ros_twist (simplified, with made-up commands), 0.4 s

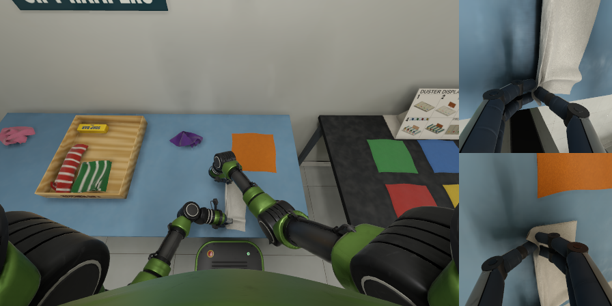R 474 18 32, -1 -31 -95, -2 -95 31, 0, tips 0 -6 143, 12 8 145, -12 8 145. L 261 23 32, -1 -31 -95, -1 -95 31, 0, tips 0 6 143, 12 -8 145, -12 -8 145. Base. Head 0 60. Camera 99 1 989, 49 0 -87, 0 -100 0

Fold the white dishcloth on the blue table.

right_twist: {linear: {x: -0.001, y: 0.038, z: -0.015}, angular: {x: -0.13, y: -0.02, z: 0.00}}
right_gripper: {position: 0.000}
right_thumb: {thumb_x: 0.000, thumb_y: 0.000, thumb_z: 0.000}
right_index: {index_x: 0.000, index_y: 0.000, index_z: 0.000}
right_middle: {middle_x: 0.000, middle_y: 0.000, middle_z: 0.000}
left_twist: {linear: {x: 0.001, y: 0.037, z: -0.017}, angular: {x: -0.13, y: 0.00, z: 0.01}}
left_gripper: {position: 0.000}
left_thumb: {thumb_x: 0.000, thumb_y: 0.000, thumb_z: 0.000}
left_index: {index_x: 0.000, index_y: 0.000, index_z: 0.000}
left_middle: {middle_x: 0.000, middle_y: 0.000, middle_z: 0.000}
cmd_vel: {linear: {x: 0.000, y: 0.000}, angular: {z: 0.000}}
head: {pan: 0.00, tilt: 0.00}
